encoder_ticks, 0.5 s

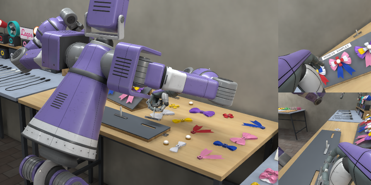R joints 101 51 -84 110 121 -70 -30, 335 -80 72, -55 0 -84, 0 100 0, 0, tips 18 37 106, 21 53 108, 7 45 63, -10 43 56. L joints 27 72 43 129 80 -99 26, 388 381 249, 0 0 -100, -100 0 0, 96, tips 15 12 123, 21 -106 124, 4 -106 125, -13 -107 122. Torso joints 368. Base. Camera -953 -992 690, 75 58 -32, 62 -79 3
3193,2628,1096,3305,3430,1256,1707,0,18,37,106,21,53,108,7,45,63,-10,43,56,2352,2866,2540,3517,2956,921,2344,96,15,12,123,21,-106,124,4,-106,125,-13,-107,122,368,0,0,2048

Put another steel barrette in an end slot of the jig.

3185,2626,1090,3298,3425,1263,1696,0,21,47,101,22,43,101,7,45,63,-10,44,56,2352,2866,2540,3517,2956,921,2344,96,15,12,123,21,-106,124,4,-106,125,-13,-107,122,368,0,0,2048
